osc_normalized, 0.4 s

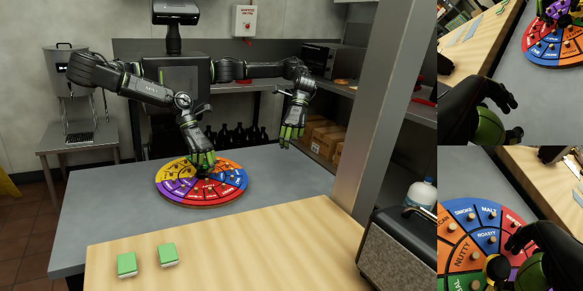R 455 -4 55, 1 -2 -100, 94 35 1, 46, tips 15 16 124, 23 76 125, 6 77 125, -10 40 66, -21 39 59. L 461 308 105, 4 -4 -100, -70 71 -5, 28, tips 15 -26 124, 23 -68 125, 6 -68 125, -10 -40 66, -21 -39 59. Base. Camera 1225 -246 522, -84 32 -43, 34 94 3

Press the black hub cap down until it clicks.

[0.002, 0.000, -0.103, 0.000, 0.000, 0.000, 0.05, 0.000, 0.000, 0.000, 0.000, 0.000, 0.000, 0.000, 0.000, 0.000, 0.000, 0.000, 0.000, 0.000, 0.000, 0.000, 0.000, 0.000, 0.000, 0.000, 0.000, 0.000, 0.42, 0.000, 0.000, 0.000, 0.000, 0.000, 0.000, 0.000, 0.000, 0.000, 0.000, 0.000, 0.000, 0.000, 0.000, 0.000, 0.000, 0.000, 0.000]
